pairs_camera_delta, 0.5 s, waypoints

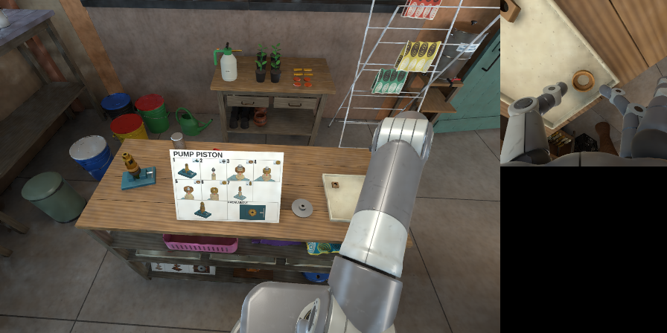R 564 62 1025, 0 64 77, 76 -50 42, 58, tips 0 -42 176, 30 124 157, 0 39 178, -30 125 157. Base. Head 4 50. Camera 1724, 0 -64 -77

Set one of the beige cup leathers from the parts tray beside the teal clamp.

position x=-1 y=+19 z=+23 rotation rx=+0.0 ry=+1.9 rz=+2.3 grip=+1 thumb thumb_x=+0 thumb_y=+0 thumb_z=+0 index index_x=+0 index_y=+1 index_z=-1 middle middle_x=+0 middle_y=+1 middle_z=-1 ring ring_x=+0 ring_y=+0 ring_z=+0 | base forward=+0 left=+0 turn_left=+0.0
